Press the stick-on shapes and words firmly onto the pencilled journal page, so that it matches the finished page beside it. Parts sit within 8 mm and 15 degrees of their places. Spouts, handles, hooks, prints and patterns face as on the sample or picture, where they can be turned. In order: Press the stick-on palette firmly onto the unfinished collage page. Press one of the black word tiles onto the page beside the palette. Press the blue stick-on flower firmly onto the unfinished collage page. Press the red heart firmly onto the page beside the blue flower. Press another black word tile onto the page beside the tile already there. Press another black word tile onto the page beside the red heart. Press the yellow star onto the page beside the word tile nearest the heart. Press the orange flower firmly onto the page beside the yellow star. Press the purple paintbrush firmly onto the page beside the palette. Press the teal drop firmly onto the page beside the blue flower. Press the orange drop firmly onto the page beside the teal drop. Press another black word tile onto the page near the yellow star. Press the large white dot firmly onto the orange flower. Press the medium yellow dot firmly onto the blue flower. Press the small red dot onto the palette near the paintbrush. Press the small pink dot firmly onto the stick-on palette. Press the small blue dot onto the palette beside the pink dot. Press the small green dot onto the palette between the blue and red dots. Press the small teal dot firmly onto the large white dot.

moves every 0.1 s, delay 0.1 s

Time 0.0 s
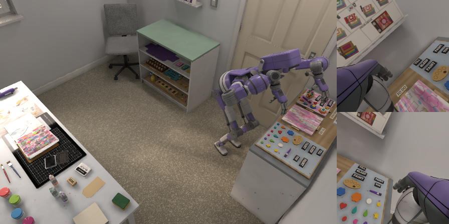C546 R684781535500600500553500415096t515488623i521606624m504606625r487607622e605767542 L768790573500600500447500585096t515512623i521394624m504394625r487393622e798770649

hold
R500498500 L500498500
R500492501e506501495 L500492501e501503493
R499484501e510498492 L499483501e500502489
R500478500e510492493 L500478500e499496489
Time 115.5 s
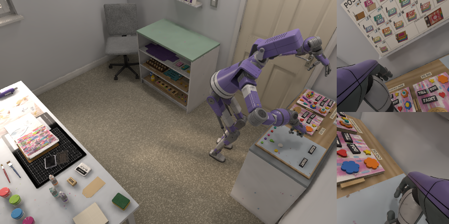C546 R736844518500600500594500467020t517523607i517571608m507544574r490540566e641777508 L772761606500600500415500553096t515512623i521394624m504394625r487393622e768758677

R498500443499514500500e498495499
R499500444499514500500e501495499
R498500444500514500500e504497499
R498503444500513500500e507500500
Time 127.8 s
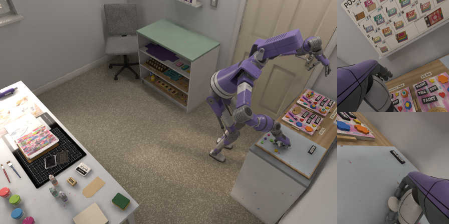C546 R707858512500600500593500463019t517523607i517570607m507544574r490540566e619773510 L772761606500600500415500553096t515512623i521394624m504394625r487393622e768758677

Rt501503500i501495500
Rt500498499i500495500
Rt500499500i500499500
Rt500502499i500498499m500500498r500500498
Rt500504499i500498499m500500497r500500497
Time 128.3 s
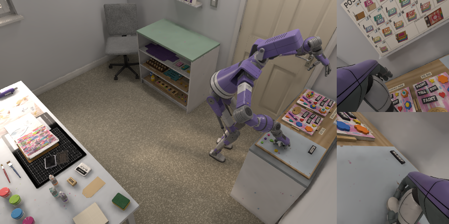C546 R707858512500600500593500463018t517522606i517567607m507544574r490540566e619773510 L772761606500600500415500553096t515512623i521394624m504394625r487393622e768758677

Rt500504499i500496499m500500497r500500497
Rm500500497r500500497
R500499500m500500497r500500497
R500492500m500500497r500500497
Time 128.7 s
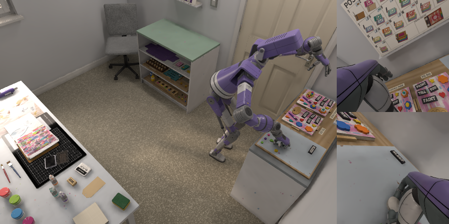C546 R707858512500600500593500463016t517525606i517567607m507544570r490540562e619773510 L772761606500600500415500553096t515512623i521394624m504394625r487393622e768758677

R501484501
R508474505m500500497r500501498
R517469509
R531474516
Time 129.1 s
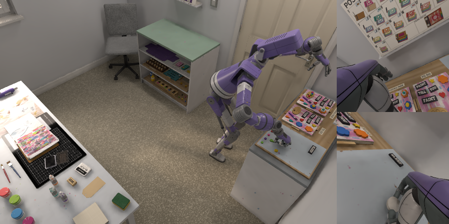C546 R710848514500600500593500463016t517525606i517568608m507544566r490541559e619770510 L772761606500600500415500553096t515512623i521394624m504394625r487393622e768758677

R541484523m500500498r500501499e540503493
R547493526e549506494
R548497526e552507497
R547500526
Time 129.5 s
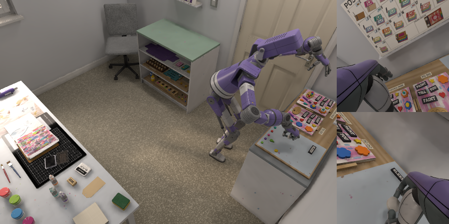C546 R729844524500600500593500463016t517525606i517568608m507544565r490542558e638773508 L772761606500600500415500553096t515512623i521394624m504394625r487393622e768758677

R547500526
R548500526
R547500525
R548500527e550505516
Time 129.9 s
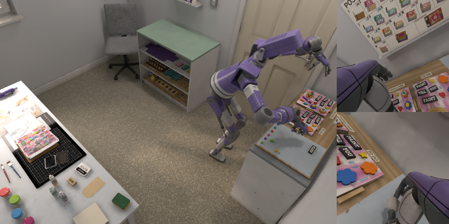C546 R746844534499600500593501463016t517525606i517568608m507544564r490542558e660777511 L772761606500600500415500553096t515512623i521394624m504394625r487393622e768758677

R546500526e548503519
R544502524e544504521
R538505521e536506521
R527508514
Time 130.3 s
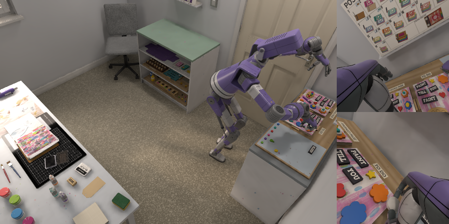C546 R767845545499600500593501463016t517525606i517568608m507544564r490542558e679779520 L772761606500600500415500553096t515512623i521394624m504394625r487393622e768758677

R515510508
R505507502
hold
R500500500
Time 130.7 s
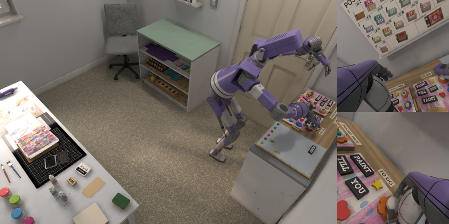C546 R771848547499600500593500463016t517525606i517568608m507544564r490542558e683781523 L772761606500600500415500553096t515512623i521394624m504394625r487393622e768758677

hold
R500501500
R500505500
R500509501
R499509501
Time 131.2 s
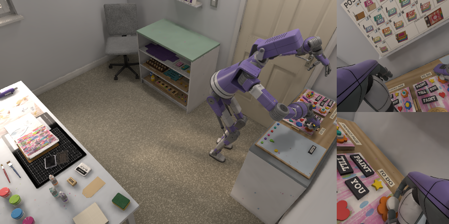C546 R771849547500600500593500463016t517525606i517568608m507544564r490542558e683782524 L772761606500600500415500553096t515512623i521394624m504394625r487393622e768758677

R499507500
Rt500501500i500499500
Rt500499500i500501500
Rt500498500i500502500
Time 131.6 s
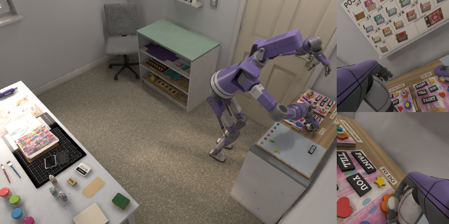C546 R771851547500600500593500463017t517524607i517569607m507544564r490542558e682783524 L772761606500600500415500553096t515512623i521394624m504394625r487393622e768758677

Rt500498500i500502500
Rt500497500i500503500
Rt499497500i499504500
Rt499497500
R501499500t499498500
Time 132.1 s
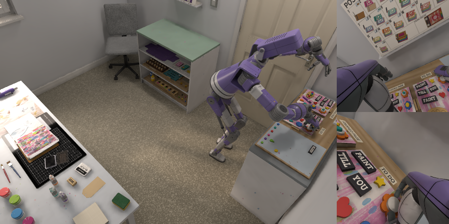C546 R771851547500600500593500463022t516521606i517572607m507544564r490542558e682783524 L772761606500600500415500553096t515512623i521394624m504394625r487393622e768758677

R501493500t500499500
R501487500t501501500i500501501m500500501r500500501
R505489498m500499505r500499504
R509496497m500500506r500499505
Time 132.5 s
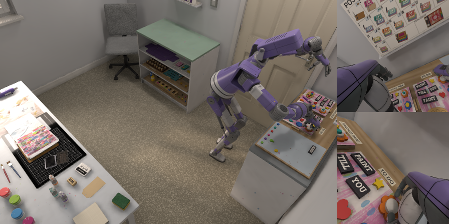C546 R772848547500600500593500463023t516520606i517574608m507544566r490542559e683781523 L772761606500600500415500553096t515512623i521394624m504394625r487393622e768758677

R508503498i500499500m500500506r500499505
R504506498m500500505r500499504
R501508499r500499503
R500508500
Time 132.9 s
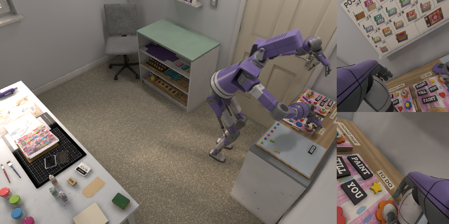C546 R774849546500600500593500463022t517521606i517573608m507543573r490540565e684782525 L772761606500600500415500553096t515512623i521394624m504394625r487393622e768758677

hold
hold
hold
R498497499e498495497
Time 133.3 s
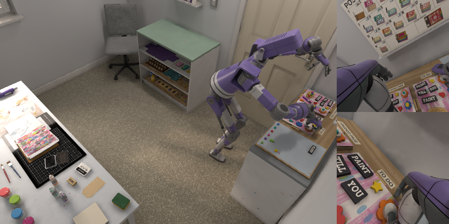C546 R774850546500600500593500463022t516521605i517573608m507543574r490540566e684782525 L771761606500600500415500553096t515512623i521394624m504394625r487393622e768758677

R495490497t501502501i500497500e495491493
R483484489t500501500i500498499e482489484
R468484481t500504499i501496498m500500498r500501498e468489477
R458490475t500501500i500499500m499500501r500500501e458491475
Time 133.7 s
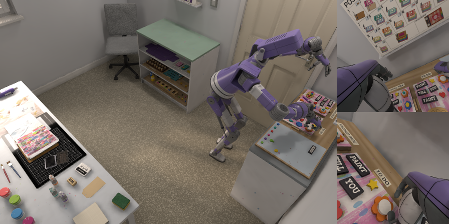C546 R767845542500600500593500463019t517523606i517570607m507543573r490540565e677778519 L772761606500600500415500553096t515512623i521394624m504394625r487393622e768758677

R453495472i500499500m499500501r500500501e452492476
R452499472t500502500i500497500m500500499r500500499e450493479
R452500473t500499500i500499500m500501500r499500500e449493483
R451501472t500503500i500497500m500500499r500500499e448493487
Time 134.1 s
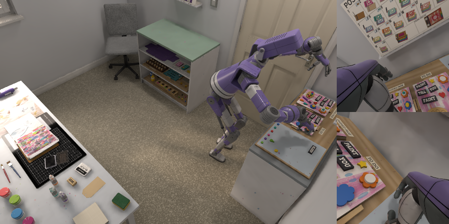C546 R744843529500600500593499463017t517524606i517568607m506544573r490540565e656775510 L772761606500600500415500553096t515512623i521394624m504394625r487393622e768758677

R452500472t500500501i499502501m500500501r500500501e448491491
R452501472m500500501e448490495
R451501472t500499500i500502500r500500501
R451500472
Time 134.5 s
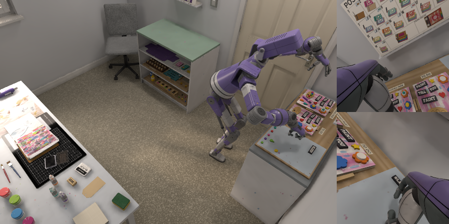C546 R726843518500600500593500463017t517525607i517569608m506544574r490540566e634771508 L772761606500600500415500553096t515512623i521394624m504394625r487393622e768758677

R451501472
R452501472
R452504472
R457509475
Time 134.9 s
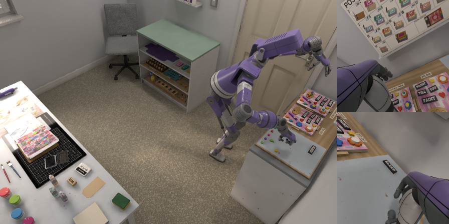C546 R706844507500600500593500463017t517524606i517569607m506544574r490540566e614767511 L772761606500600500415500553096t515512623i521394624m504394625r487393622e768758677

R463515477
R478518486
R491518494
R499512500
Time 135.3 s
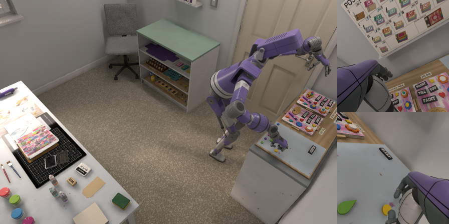C546 R695852500500600500593500463017t517524606i517569607m506544574r490540566e607766514 L772761606500600500415500553096t515512623i521394624m504394625r487393622e768758677

hold
hold
hold
R500506499
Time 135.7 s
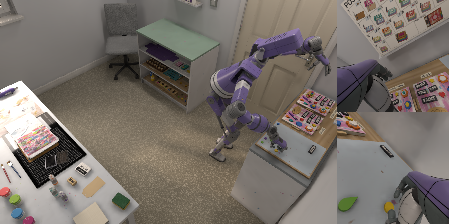C546 R695852500500600500593500463017t517524606i517569607m506544574r490540566e608767513 L772761606500600500415500553096t515512623i521394624m504394625r487393622e768758677

R500512499
R499514500500499500500
R500511500
R500508500
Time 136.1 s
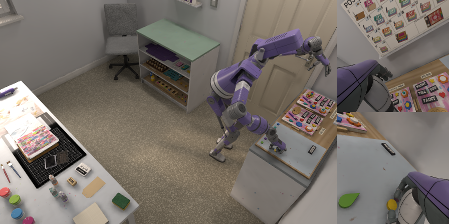C546 R695857500500600500593500464017t517524606i517569607m506544574r490540566e610768513 L772761606500600500415500553096t515512623i521394624m504394625r487393622e768758677

R500505500
R500502500
hold
Rt501503500i500498501
Rt501505500i500496501
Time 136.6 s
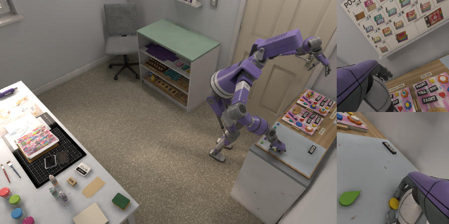C546 R695858500500600500593500464015t517526606i517568607m506544574r490540566e610769513 L772761606500600500415500553096t515512623i521394624m504394625r487393622e768758677

hold
Ri500496500
Rt500498500i501495500
Ri500500501
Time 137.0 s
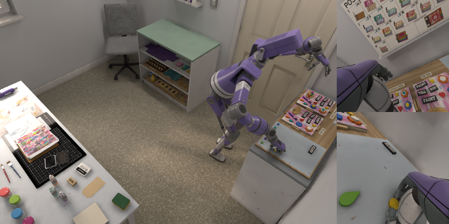C546 R695858500500600500593500464012t517527606i518564607m506544574r490540566e610769513 L772761606500600500415500553096t515512623i521394624m504394625r487393622e768758677

Rt500500499i500499499m500500499r500500499
Rt500504499i500499499m500500497r500500497
Rt500503499i500498499
R500500500t500503500i500496500m500500497r500500497
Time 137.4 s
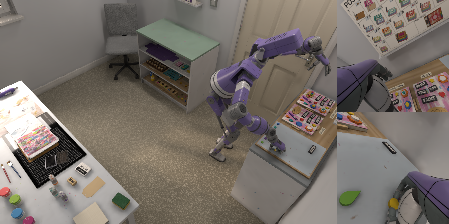C546 R695858500500600500593500464011t517529606i518564607m506544571r490540563e610769513 L772761606500600500415500553096t515512623i521394624m504394625r487393622e768758677

R500498500m500500497r500500497
R500492500m500500497
R501484501t501504499i501496499m500500497r500500497
R506473506500498500500i501495498m500500497r500501497
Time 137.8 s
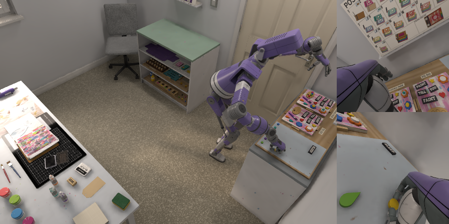C546 R695855500500600500593500463010t517529607i518564608m506544568r490540560e609768513 L772761606500600500415500553096t515512623i521394624m504394625r487393622e768758677

R514468514500496500500
R526473523500496500500t500504498m500501498r500501499
R534483532501496500500e523503491
R538492536501496500500e534506489
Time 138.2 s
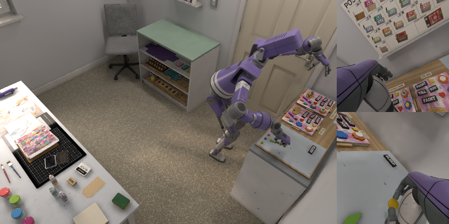C546 R705844509500600500595500469010t518529606i518564608m506545565r490542558e612767512 L772761606500600500415500553096t515512623i521394624m504394625r487393622e768758677

R540497538500496500500e540507489
R540500538500496500500e544509491
R540500539500496500500
R539500538500496500500
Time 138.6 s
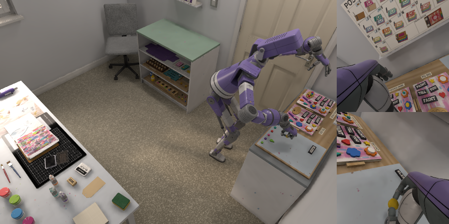C546 R724843528500600500597501475010t518529606i518564608m506545565r490542558e630771508 L772761606500600500415500553096t515512623i521394624m504394625r487393622e768758677

R539500537500496499500
R540500538500496499500e550509503
R539500537500496500500
R539499537500495500500
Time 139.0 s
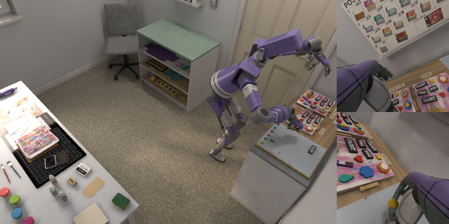C546 R740843543500600500598500481010t518529606i518564608m506545565r490542558e651775509 L772761606500600500415500553096t515512623i521394624m504394625r487393622e768758677

R538501537500496500500
R537503536500496499500e546507516
R533505532500496499500
R522509521500496500500
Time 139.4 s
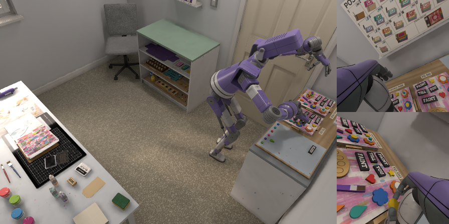C546 R754844556500600500599500486010t518529606i518564608m506545565r490542558e670778515 L772761606500600500415500553096t515512623i521394624m504394625r487393622e768758677

R512512511500497500500
R504508503
hold
hold
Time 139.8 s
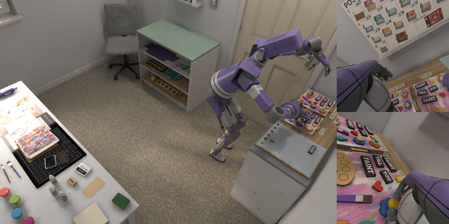C546 R757848559500600500599500489010t518529606i518564608m506545565r490542558e673781518 L772761606500600500415500553096t515512623i521394624m504394625r487393622e768758677

hold
R500505500
R500509500
R501509500
R501507500t499502499i500496498r500501499
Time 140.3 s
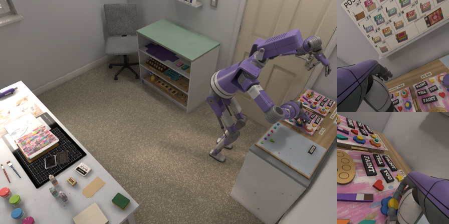C546 R757850559500600500599500488010t518529606i518564608m506545565r490542558e674782518 L772761606500600500415500553096t515512623i521394624m504394625r487393622e768758677

Rt500501500i500499500r500501500
Rt500499500i500501500r500499500
Rt500498500i500501500r500499501
Rt500498500i500502500
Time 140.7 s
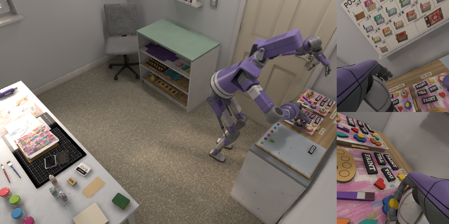C546 R757851559500600500599500489012t518528607i518565608m506545565r490542558e674783518 L772761606500600500415500553096t515512623i521394624m504394625r487393622e768758677

Rt500497500i500502500
Rt500497500i500504500
Rt500498500
R500499500
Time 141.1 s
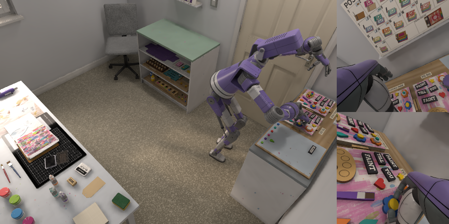C546 R757851559500600500599500489017t518524607i518568607m506545565r490541558e674783518 L772761606500600500415500553096t515512623i521394624m504394625r487393622e768758677

R500493500
R501487500i499501500m500500501r500500501
R505489499m500499505r500499504
R510495499t499500500i499500500m500499507r500499505
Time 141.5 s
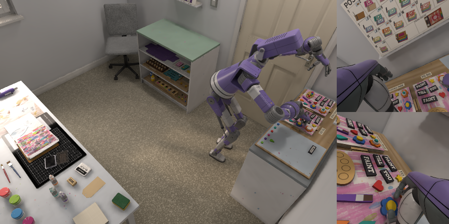C546 R758847559500600500599500488017t518524607i517569608m506544568r490541561e674781518 L772761606500600500415500553096t515512623i521394624m504394625r487393622e768758677

R508503499i500499500r500499505
R504507500m500500504r500500504
R501508500
R500507500m500500502
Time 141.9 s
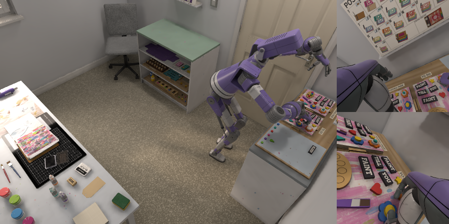C546 R760849559500600500599500489017t517524607i517569608m506544573r490540565e675782519 L772761606500600500415500553096t515512623i521394624m504394625r487393622e768758677

R500505499t500501500
Re501499500
hold
hold
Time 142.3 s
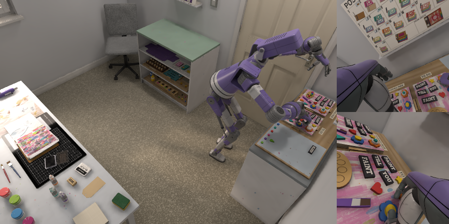C546 R760850559500600500599500489016t517525606i517569608m506544574r490540566e676781519 L771761606500600500415500553096t515512623i521394624m504394625r487393622e768758677

R499497500
R496490499t500502501i500498500
R484485496t500501500
R470485492t500503499i500496499m500500497r500500497
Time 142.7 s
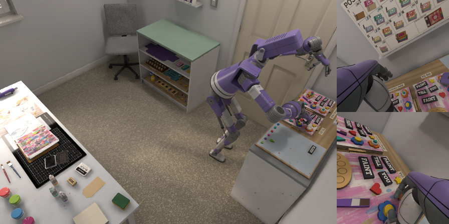C546 R755846558500600500599500488014t517526606i517567608m506544574r490540566e673780517 L772761606500600500415500553096t515512623i521394624m504394625r487393622e768758677

R458489490t500501500i500499500m500500501r500500501
R451494488t500501500i500498500m500500501r500500501e457492483
R449499488i500501500e454491485
R450500488
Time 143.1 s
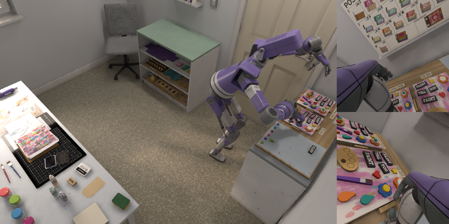C546 R735843553501600500599499488012t517528606i517566607m506543574r490540566e656777510 L772761606500600500415500553096t515512623i521394624m504394625r487393622e768758677

R449500488
R450501489
R448503488
R450505488
